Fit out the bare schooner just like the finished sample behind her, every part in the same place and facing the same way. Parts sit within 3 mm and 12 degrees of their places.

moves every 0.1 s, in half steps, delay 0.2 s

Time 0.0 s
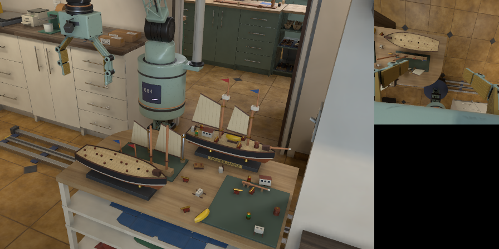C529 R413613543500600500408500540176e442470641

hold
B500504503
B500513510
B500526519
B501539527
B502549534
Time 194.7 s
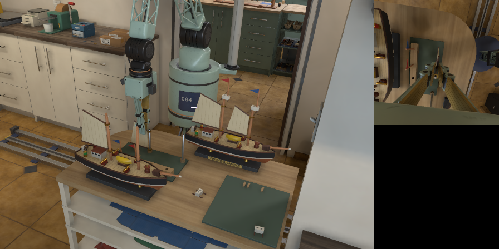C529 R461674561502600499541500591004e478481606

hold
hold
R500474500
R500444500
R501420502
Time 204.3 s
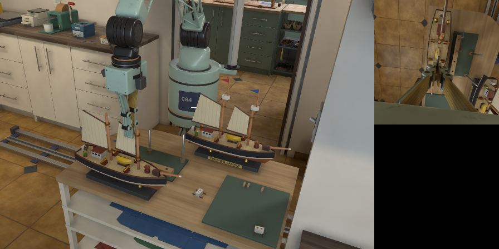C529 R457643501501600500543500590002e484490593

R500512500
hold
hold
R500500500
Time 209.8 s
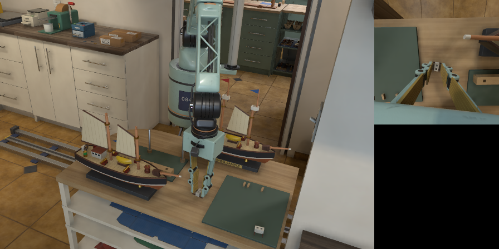C529 R520696494500600500416500554030e519518566

hold
hold
R500500500500500500470
hold
hold
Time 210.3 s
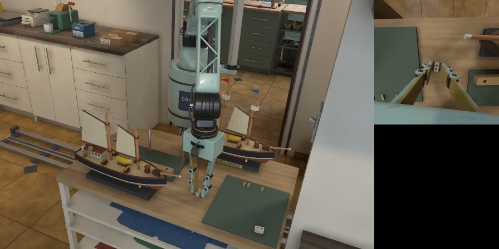C529 R520696494500600500416500554030e519518566

hold
hold
hold
hold
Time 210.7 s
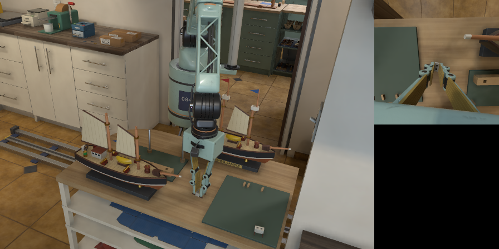C529 R520697494500600500416500554014e519518566

hold
R500474500
R500450500
R501446502
R500466500
R500482500
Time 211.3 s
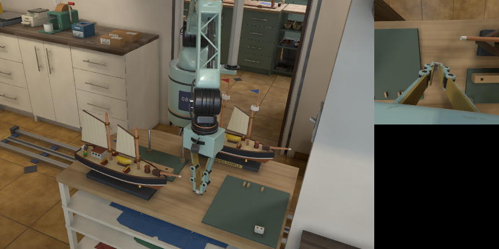C529 R520691494500600499416500554014e519514568

R500488500
R499496498
hold
hold
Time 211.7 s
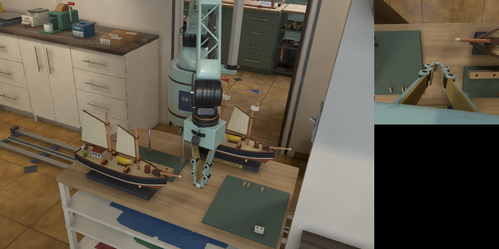C529 R520685494500600500416500554014e519511571

hold
hold
R485486511500494500500
R470470523500490500500
R456456532499486498500
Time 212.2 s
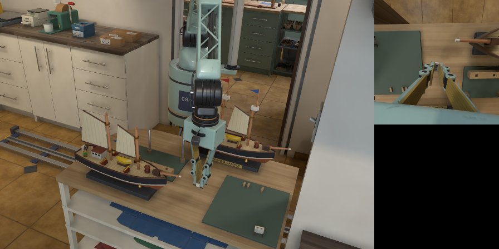C529 R520685494500600500416500554014e519511571

R446452535500482500500
R440446541503474501500
R435438545503466501500
R432436544503458501500
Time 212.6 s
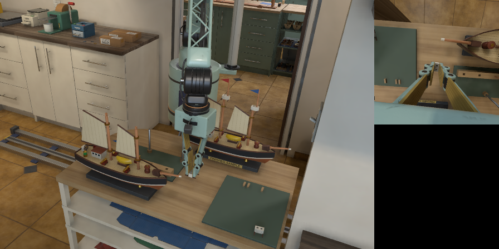C529 R509675501500600498409501542014e511499580

R432436542503452501500
R430438538503444503500
R429436532503438503500
R428438524503436501500
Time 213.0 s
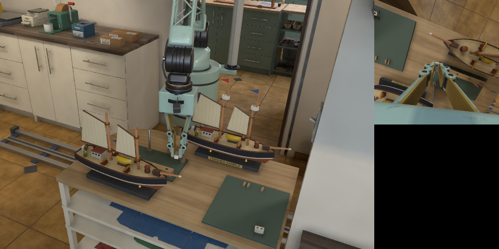C529 R494661510501600497400501509014e502488592

R428438518503436501500
R426438512503436501500
R423438504501436502500
R421438497501440502500
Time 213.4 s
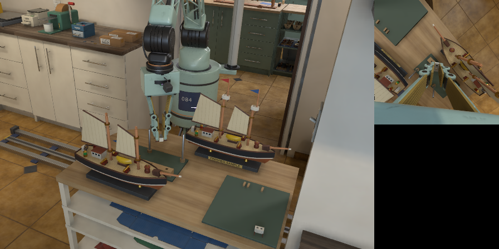C529 R481649515502600497406501466014e496482600

R420438493501446502500
R420438489501452502500
R419438485501460502500
R425446483501470502500
